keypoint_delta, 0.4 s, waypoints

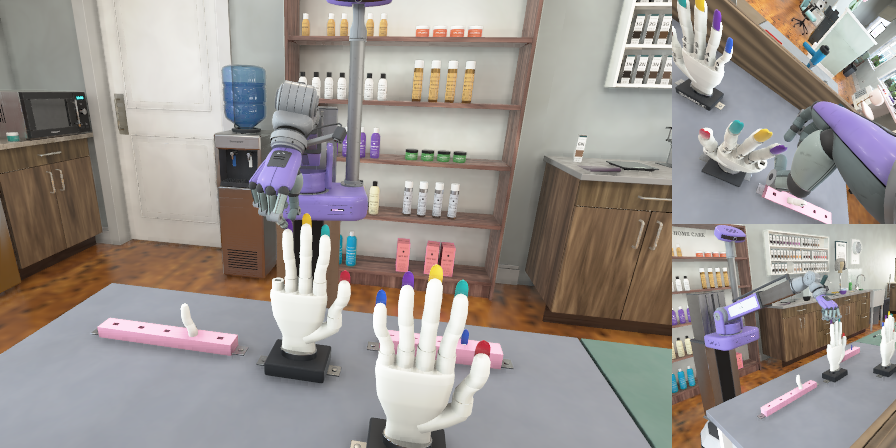R -81 231 665, 3 100 6, -28 7 -96, 7, tips 18 28 104, 18 66 105, 7 34 81, -8 30 74, -18 31 64. Base. Camera 1317, 1 32 95, 100 -3 0

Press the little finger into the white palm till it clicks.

R459507520495503480498499488t500502500i500500500m499501506r500502504l500501506
